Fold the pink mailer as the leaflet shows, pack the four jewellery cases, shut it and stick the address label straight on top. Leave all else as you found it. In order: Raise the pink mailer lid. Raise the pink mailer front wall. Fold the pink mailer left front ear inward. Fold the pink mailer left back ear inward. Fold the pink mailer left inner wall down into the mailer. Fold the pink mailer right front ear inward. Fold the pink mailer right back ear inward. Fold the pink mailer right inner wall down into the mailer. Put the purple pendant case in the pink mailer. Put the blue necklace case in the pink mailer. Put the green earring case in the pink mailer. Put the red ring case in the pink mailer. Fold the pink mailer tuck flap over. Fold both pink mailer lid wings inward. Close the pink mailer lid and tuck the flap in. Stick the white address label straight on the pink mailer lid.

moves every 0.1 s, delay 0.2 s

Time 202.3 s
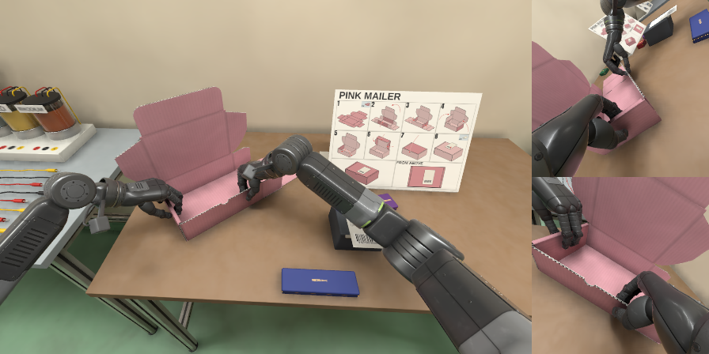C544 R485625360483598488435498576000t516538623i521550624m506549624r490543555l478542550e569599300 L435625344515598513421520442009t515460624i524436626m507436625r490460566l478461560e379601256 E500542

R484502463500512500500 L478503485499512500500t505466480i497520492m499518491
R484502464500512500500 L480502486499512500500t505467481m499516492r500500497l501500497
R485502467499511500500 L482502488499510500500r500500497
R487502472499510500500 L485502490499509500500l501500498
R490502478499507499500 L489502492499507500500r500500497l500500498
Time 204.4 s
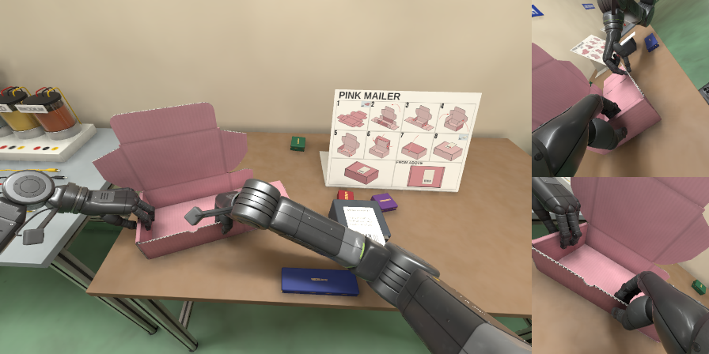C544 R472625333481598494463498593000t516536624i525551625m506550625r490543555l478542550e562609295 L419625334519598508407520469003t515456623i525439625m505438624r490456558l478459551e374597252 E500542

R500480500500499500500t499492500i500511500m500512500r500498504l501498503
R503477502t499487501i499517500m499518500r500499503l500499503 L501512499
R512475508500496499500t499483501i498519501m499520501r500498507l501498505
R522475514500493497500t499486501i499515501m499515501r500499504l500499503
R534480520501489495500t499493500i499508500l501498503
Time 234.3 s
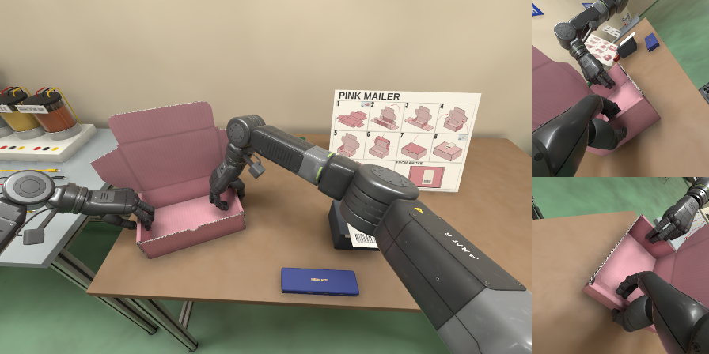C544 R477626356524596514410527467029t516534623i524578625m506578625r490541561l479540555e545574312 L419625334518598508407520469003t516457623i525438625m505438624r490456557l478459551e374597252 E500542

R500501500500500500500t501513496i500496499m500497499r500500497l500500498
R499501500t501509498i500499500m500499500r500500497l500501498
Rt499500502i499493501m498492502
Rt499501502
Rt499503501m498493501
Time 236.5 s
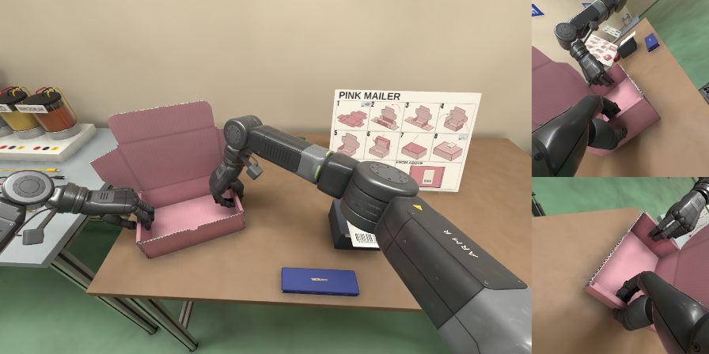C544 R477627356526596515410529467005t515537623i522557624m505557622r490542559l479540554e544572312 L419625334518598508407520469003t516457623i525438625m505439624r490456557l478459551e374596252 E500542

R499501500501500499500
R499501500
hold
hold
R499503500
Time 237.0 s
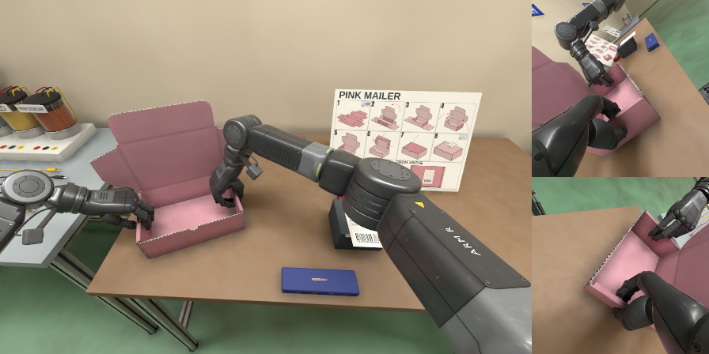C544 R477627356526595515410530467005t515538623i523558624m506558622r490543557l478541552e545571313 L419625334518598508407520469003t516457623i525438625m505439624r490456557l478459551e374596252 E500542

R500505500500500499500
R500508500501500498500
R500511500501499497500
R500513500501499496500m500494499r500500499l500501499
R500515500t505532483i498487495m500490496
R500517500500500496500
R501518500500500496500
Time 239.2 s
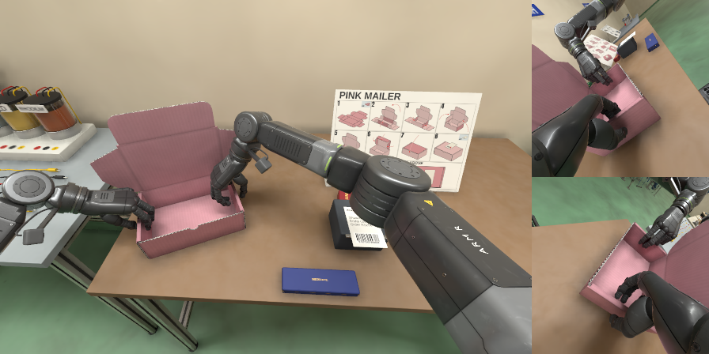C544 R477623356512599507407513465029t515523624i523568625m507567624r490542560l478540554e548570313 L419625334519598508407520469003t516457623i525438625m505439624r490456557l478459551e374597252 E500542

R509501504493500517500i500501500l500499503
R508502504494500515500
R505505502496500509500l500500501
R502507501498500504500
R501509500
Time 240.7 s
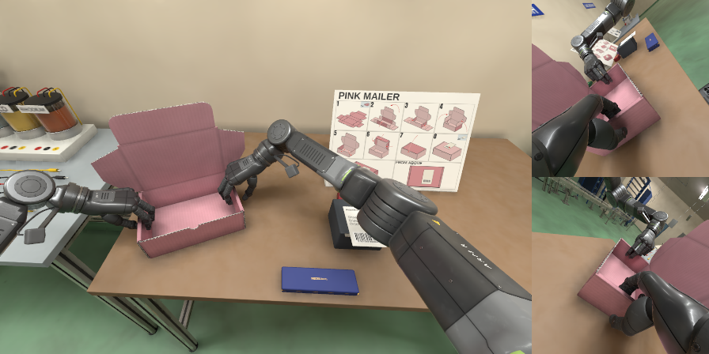C544 R478625359479598497409479465031t515524625i524570625m507569625r489541563l478539559e555581312 L419625335518598509407520469003t515456623i525438625m505438624r490456557l478459551e374597253 E500542

Rr500498506
hold
R504520501t500495500i500505500m500506500 L501511499t502483493i498509497m500508497
R504516501t500489500i500511500m500511500r500499506 L501508499t501500500i500501500m500501500r500500501
R503511501t500484500i500515500m500516500 L502505499t500501500i500499500m500499500r500500501
R502505501t500482500i500517500m500517500r501499507e496495501 L502502500t500501500i500499500m500499500r500500499
R500502501i500512500m500513500 L503499500t500502500i500498500m500498500r500500499
R500500501i500507500 L503498500t500502500i500498500m500498500
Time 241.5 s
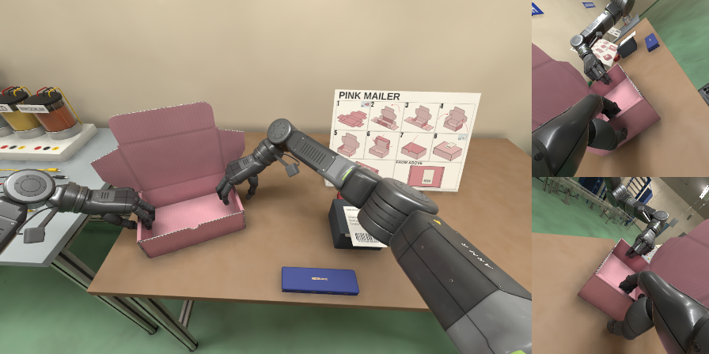C544 R479625358480598497409480465051t515514625i524580625m507580625r490540565l478539560e555581312 L419625335518598508407520468006t515458623i525437626m505437625r490456558l478459551e374597253 E500542

R500493500r500500504 L502492500t500514500i500492500m500491500r500502503l500500502
R501483499r500501502 L501481500t500524500i500487500m500486500r500501503l500501503
R503470496r500501499 L501469498t500524501i499487500m501486501r500502506l501502506
R509459493r500501496 L502459494500498500500t500513501i499493500m501492501r500501504
R522464493500501499500r499501496e527485502 L502459490500493500500t500503501i499499500m501499501l500500503
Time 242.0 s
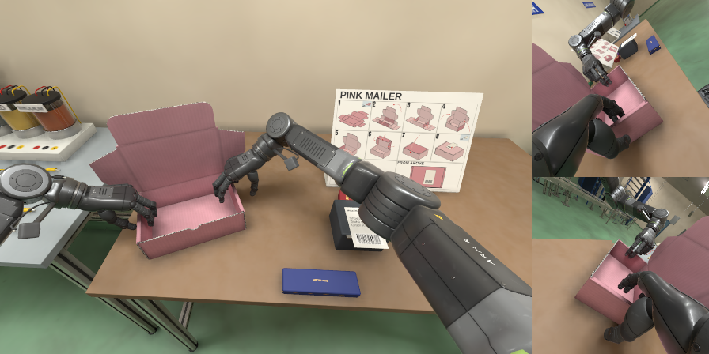C544 R479621357482598494408481466077t515501625i524593625m507593625r491539571l479539560e555578311 L420620333518598506407519468037t515477624i525425626m505425625r490458560l478459553e375595252 E500542

R541480498500502497500 L502468487499487501500i500501500m500502500r500500502l500500502
R555495502500502496500 L501479485499482501500t500499500l500500502
R560500504501502497500r500500499 L501484485499480501500r500500502
R561501504501502497500 L500485484499480501500r500501501
R561501504501502496500e537496490 L501485484499480501500r500501501
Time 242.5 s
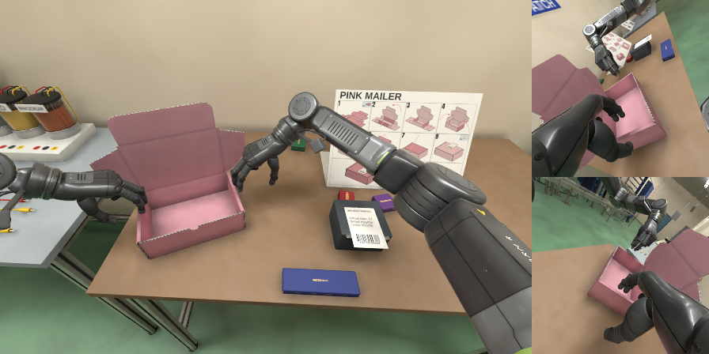C544 R493610356486599495407485467077t515501625i524593625m507593625r490540567l479539559e569573311 L420606329516598508413518454047t515484625i524422626m506422626r490459564l478460558e369587247 E500542

R560501505501502496500e534494489 L502485484499480501500
R559501505501503496500e531494489 L501485485499480501500
R559502504501502496500e528496488 L501486486499480501500
R560501504501502496500e527495488 L501486486499481501500
R560501504501502496500e524495488 L501489488499485501500
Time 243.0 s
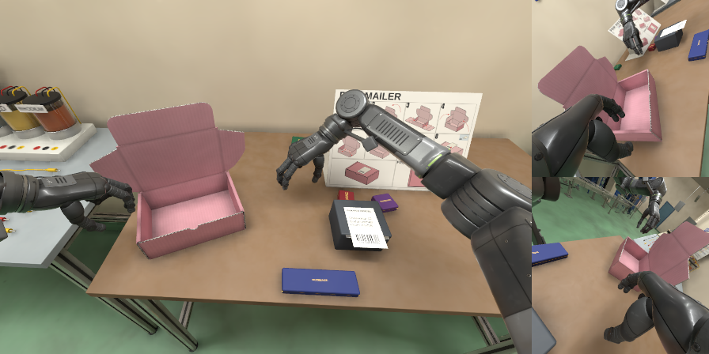C544 R525611359492600497405491472077t515501625i524593625m507593625r490540566l479539559e587572306 L419598322510599512436516425047t515484624i524422626m506422626r490460566l478460559e365580235 E500542

R560501505501503496500e521495489 L500493492499491501500
R561501505501503496500e519494490
R559502505500502496500e515494490 L501499499
R559502503501502496500e515494491
R559502500501502496500e515494490
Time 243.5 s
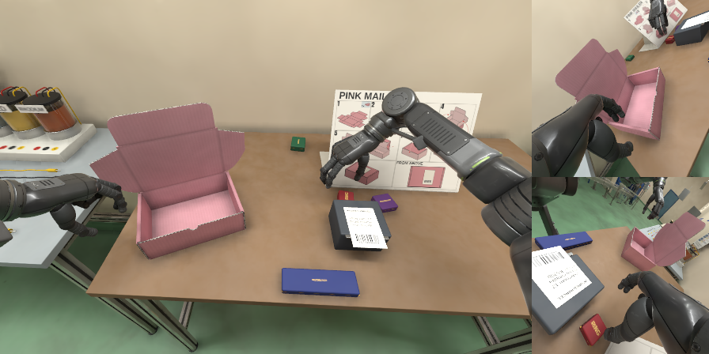C544 R552611362497600499403497475077t515501625i524593625m507593625r490540566l479539559e599570300 L419595318507599512451514414047t515484624i524422626m506422626r490460566l478460559e365583232 E500542

R559505495501502496500e517496488
R557508490501502496500e519498485
R544507489501502497500
R525504492
R508501497500500499500
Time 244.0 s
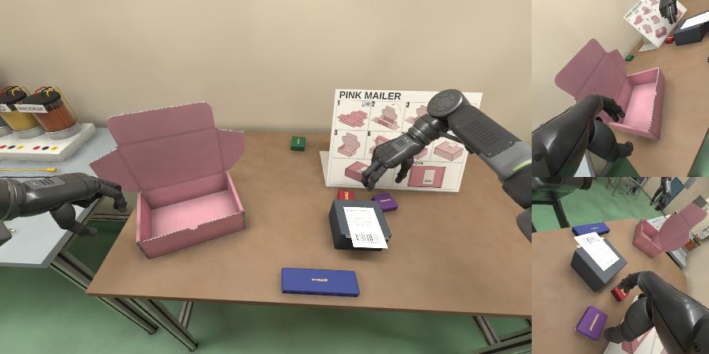C544 R583614360504600501402504479077t515501625i524593625m507593625r490540566l479539559e607567294 L419594318507599512450514414047t515484624i524422626m506422626r490460566l478460559e365582232 E500542

hold
hold
hold
hold
hold
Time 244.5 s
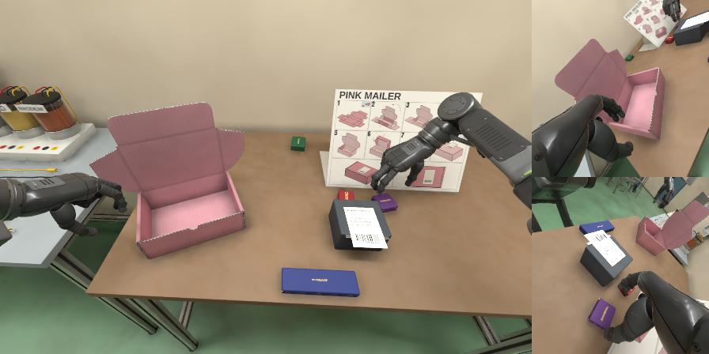C544 R587615359505600501402505479077t515501625i524593625m507593625r490540566l479539559e610567292 L419595318507599512450514414047t515484624i524422626m506422626r490460566l478460559e365582232 E500542

hold
R500499499 L500499499
R500499498 L499498498
hold
R500499499
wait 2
R502516501t500503500i500496500m500496500
R504532503500501500500t501504500i500497500m500497500
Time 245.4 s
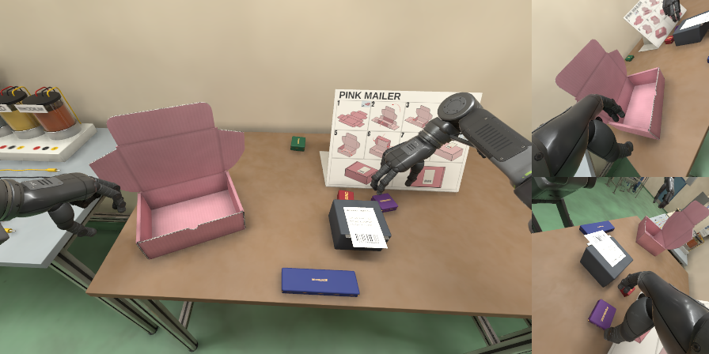C544 R587615359505600501402506479077t515501625i524593625m507593625r490540566l479539559e610568291 L419594317507599512450514414047t515484624i524422626m506422626r490460566l478460559e365582232 E500542

R504538503t501517500i500491500m500491499r500500498l500500498
R502531502t500502500i500499500m500498500r501500500l501500500
R501525500r500500501l500500501
R500520500r500500501
R500513499
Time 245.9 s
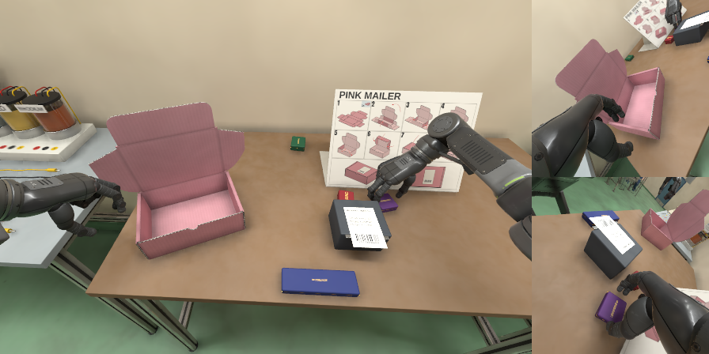C544 R588628360505600501402505480062t515510625i524587625m507587625r490540566l479539559e607573292 L419594317507599512450514414047t515484624i524422626m506422626r490460566l478460559e365582232 E500542

R500505499
Rt500499500
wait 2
Rt500504500i500495500m500495500
Rt500504500
Ri500495500m500495500
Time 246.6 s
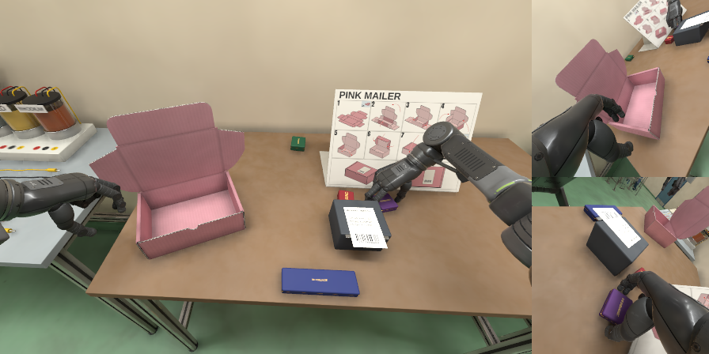C544 R588633360505600501402506480069t515505625i524589625m507588625r490540566l478539560e606575293 L419594317507599512450514414047t515484624i524422626m506422626r490460566l478460559e365582232 E500542

Rt500503500i500495500m500495500
Rt500503500i500495500m500495500
Rt500503500i500495500m500495500
Rt500504500i500495500m500495500
Rt500499500i500495500m499500500
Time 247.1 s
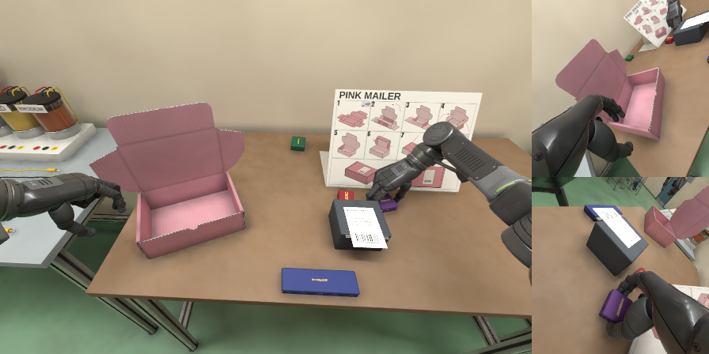C544 R588633360505600501402506480054t515510625i524580625m507580625r490540566l478539560e606575293 L419594317507599512450514414047t515484624i524422626m506422626r490460566l478460559e365582232 E500542

Rt500503500i500499500m500498500
Rt501513499i500496500m500495499r500500498l501500498
Rt501522497i499492499m500491498r500500497
Rt501523496i499490498m500490497r500500497l501500497
R500496500t501523496i499487498m499487497r500500497
R500489500r500500497l501500497
R499478500r500500497
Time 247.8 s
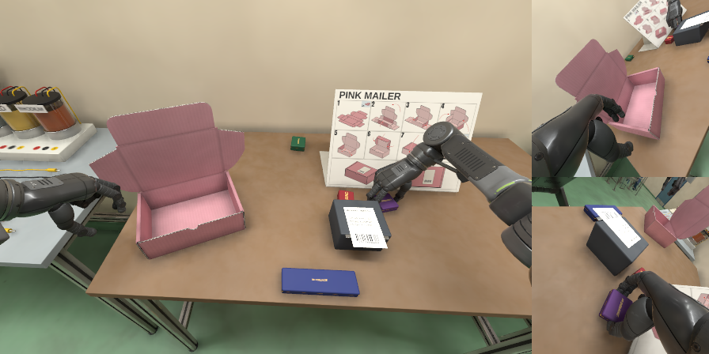C544 R588633360505600501402506480050t515513624i524578626m506578625r490540564l479539558e606575293 L419594317507599512450514414047t515484624i524422626m506422626r490460566l478460559e365582232 E500542

R498466499t502523496r500500497l500500498e507484498
R490459501m500488497r500500497l500500498
R477459503500499500500
R463463505500498500500r500501498l500501498
R455467507500498500500
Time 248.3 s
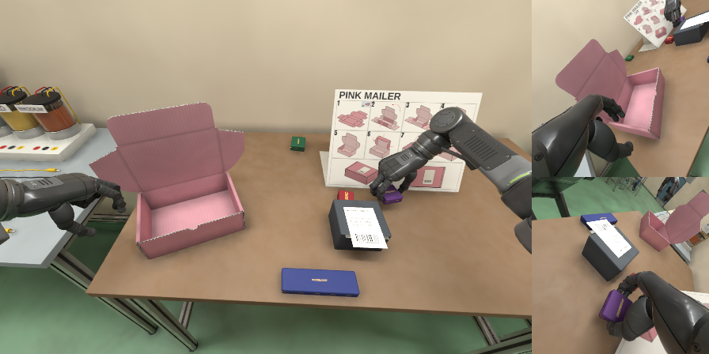C544 R587622360506600501402506480050t515512624i524577626m506577625r490540559l479539554e608570293 L419594318507599512450514414047t515484624i524422626m506422626r490460566l478460559e365582232 E500542

R451471507500498500500
R451473506r499501499l500501499e483489514
R449476504500498500500e481489515 L501499499
R448481500500498500500e482491513
R447488495500498501500r500501499l500501499
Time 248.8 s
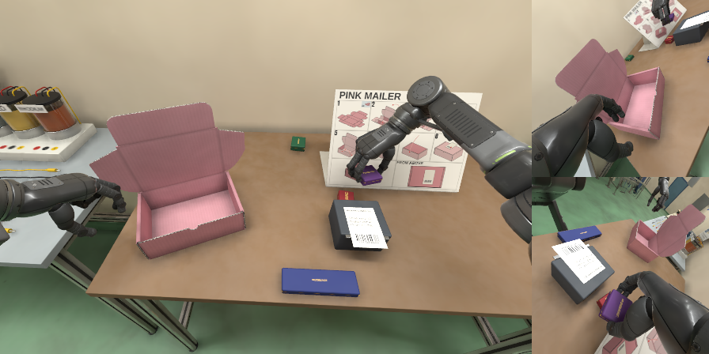C544 R566606363506600501403506477050t515512624i524577626m506577625r490541557l479541552e602565298 L419594317507599512450514414047t515484624i524422626m506422626r490460566l478460559e365582232 E500542

R447494491500498501500
R447500488500498501500
R446503486500498500500
R446503485500498500500
R445503485500498501500e479503509
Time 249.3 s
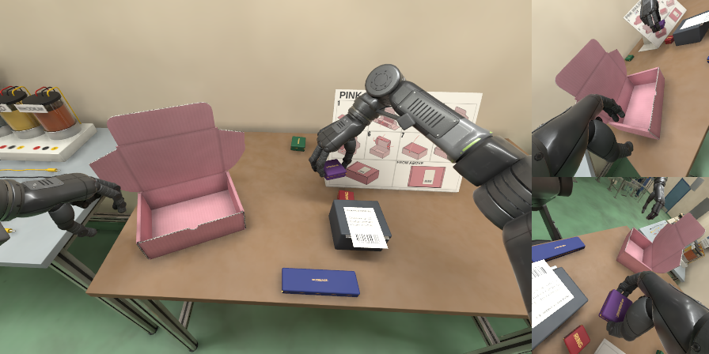C544 R540601361506600501404506474050t515512624i524577626m506577625r490542556l478542551e594564304 L419594317507599512450514414047t515484624i524422626m506422626r490460566l478460559e365582232 E500542

R446502485500498501500e478501509
R447502485
R447503485500498500500
R447503485
R447503485500498501500
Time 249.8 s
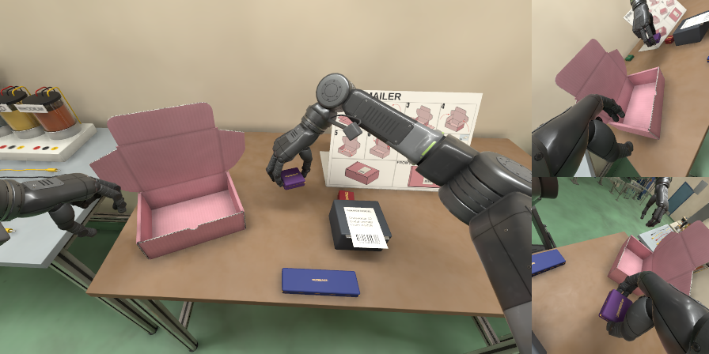C544 R515603355506600501404506471050t515512624i524577626m506577625r490542556l478542551e583566309 L419594317507599512450514414047t515484624i524422626m506422626r490460566l478460559e366583232 E500542

R448503486501498501500e465499508
R447502486e462497507
R446502485501498500500e459497505
R447502485500498501500e457499503
R448502486500498501500
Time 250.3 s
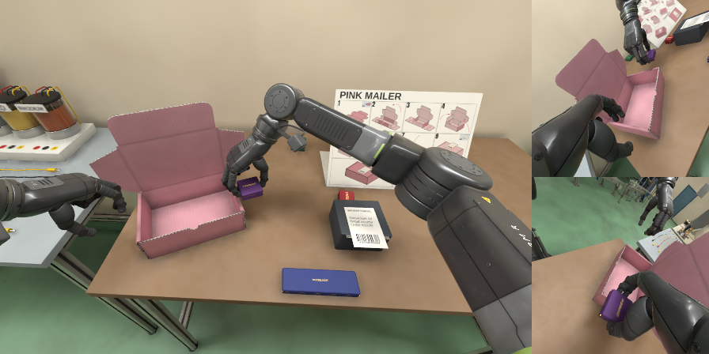C544 R486605348506600502406506468050t515512624i524577626m506577625r490542556l478542551e566566313 L419594317507599512450514414047t515484624i524422626m506422626r490460566l478460559e366582232 E500542

R461501489
R478501493
R494500497
hold
hold
